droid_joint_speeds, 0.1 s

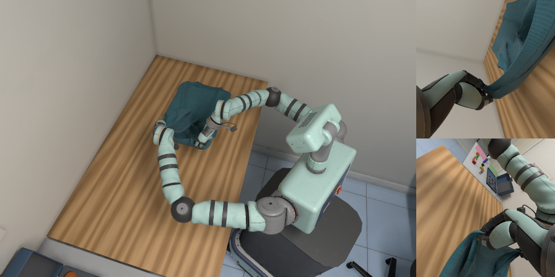R joints 96 26 -56 87 104 -80 13, 507 126 988, 17 -1 -99, 7 100 1, 1, tips 13 34 103, 17 48 105, 4 48 104. L joints 80 58 -47 80 89 -62 -8, 708 215 989, 46 17 -87, -55 82 -13, 0, tips 13 -38 103, 19 -48 105, 4 -42 103. Torso joints 177. Base. Camera 85 660 2061, 33 -45 -83, -76 -65 5

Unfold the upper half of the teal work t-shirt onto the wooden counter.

[0.06, -0.58, -0.19, -0.44, -0.09, 0.00, -0.33, 1.00, 0.010, 0.020, -0.010, 0.000, -0.010, -0.010, -0.002, -0.011, -0.006, -0.73, 0.40, 0.35, 0.24, 0.42, 0.58, -0.69, 1.00, 0.000, 0.000, 0.000, 0.000, 0.000, 0.000, 0.000, 0.000, 0.000, 0.000, 0.000, 0.000, 0.00]
